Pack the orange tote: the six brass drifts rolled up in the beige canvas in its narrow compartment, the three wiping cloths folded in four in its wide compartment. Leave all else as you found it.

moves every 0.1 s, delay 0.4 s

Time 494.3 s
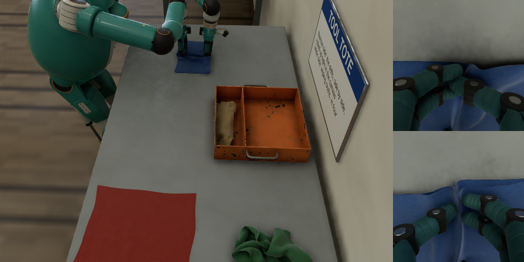C546 R484751624507600500509500600004t500490646i512512646m488511647e468690550 L512752622493600501491500400000t500500639i512496643m488496643e476687684

Rm500492499 L500501500t500496500i500504500m500505500
Rt500505498i500499500m500496498 Lt500497499i500502499m500503499
Rt500507498i500498500 Lt500484491i500512494m500513493
Lt500474483i500520489m500521488
Rt500514494i500491497m500490495 Lt500470479i500524486m500525485
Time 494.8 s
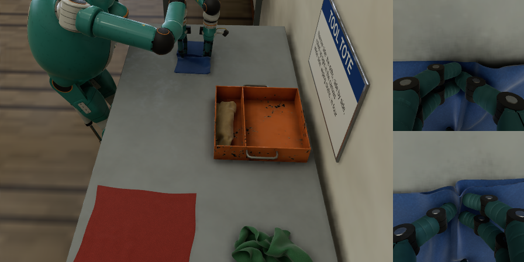C546 R484751624507600499509500600003t500489646i512512646m488507648e468690550 L512751621494600501491500400000t500505646i512495646m488495647e476686684

R500499500t500524486i500483492m500480489 L500499500
R500497500t500532479i500476488m500474485 L500496500t500475482m500522487
R500493500i500478489 L501492500i500518489
R499489500 L500489500
R499486500 L500486500
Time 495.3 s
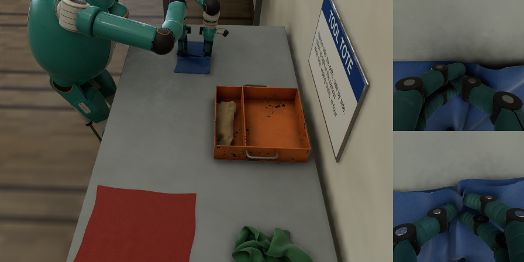C546 R484750624507600499509500600002t500491646i512512647m488507648e468690550 L512751622493600501491500400000t500499643i512499645m488499646e476686684

R500483500 L500483499t500509503i500494502m500493502
R501480500 L500481499
R500479500 L500480500m500494502
R499480501 L500480500t500500499i500501500m500501500
R499482501 L500481500i500501500m500501500
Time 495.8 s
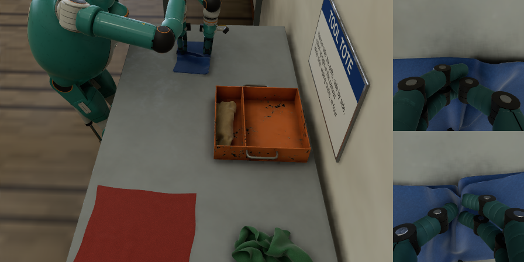C546 R484746624507600499509500600000t500491646i512510645m488506647e469688550 L512747622493600501491500400000t500496642i512502644m488503644e476684684

R500484500 L500484500t500504501i500498501m500497501
R500485500 L501486500t500506502i500495502m500495502
R500489500 L500490500
L500495500
Lt500505502
